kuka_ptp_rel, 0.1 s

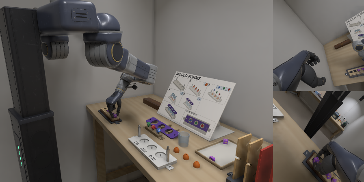R joints -18 67 -87 45 104 -93 -119, 349 112 38, 0 0 -100, -100 0 0, 9, tips 16 30 124, 15 64 125, 6 45 63, -10 43 56, -22 42 51. L joints 95 104 -48 101 106 -90 16, 383 380 452, 0 -2 -100, -100 3 0, 54, tips 15 -12 124, 21 -81 126, 4 -82 125, -13 -82 122, -28 -84 109. Torso joints 631. Base. Camera -291 -759 469, 66 70 -26, 73 -69 -1

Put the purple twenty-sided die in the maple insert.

R: GRIP(0.0)
R: SET_thumb({thumb_x 0.0, thumb_y -1.0, thumb_z 0.5})
L: GRIP(54.7)
